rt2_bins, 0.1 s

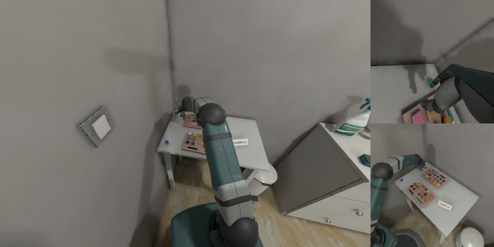R 774 61 52, 2 -9 -100, 98 18 0, 21, tips 15 22 124, 15 73 125, 7 43 74. Base. Camera 23 160 687, 72 -11 -68, -15 -99 0

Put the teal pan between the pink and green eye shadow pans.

0 128 128 128 128 128 128 198 128 128 128 128 128 128 128 128 128 128 128 128
